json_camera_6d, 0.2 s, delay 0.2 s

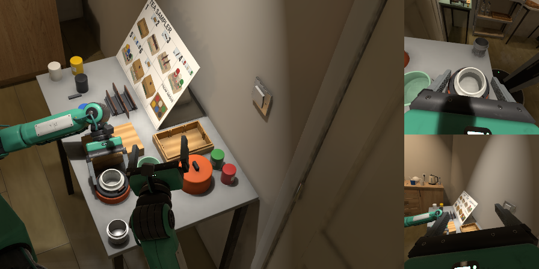R -99 28 1175, 1 -73 68, 96 -18 -21, 110. L -288 136 1594, 24 97 -4, -93 22 -29, 98. Camera 1418, 9 -63 -78
{"right": {"position": [-0.099, 0.028, 1.175], "rotation": [-0.274, -0.658, -0.701, 0.962, -0.180, -0.208], "gripper": 0.110}, "left": {"position": [-0.288, 0.136, 1.594], "rotation": [0.270, -0.102, -0.958, -0.934, 0.216, -0.286], "gripper": 0.098}}

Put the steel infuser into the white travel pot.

{"right": {"position": [-0.099, 0.028, 1.175], "rotation": [-0.276, -0.658, -0.701, 0.961, -0.181, -0.209], "gripper": 0.110}, "left": {"position": [-0.283, 0.114, 1.559], "rotation": [0.286, -0.098, -0.953, -0.922, 0.245, -0.301], "gripper": 0.098}}
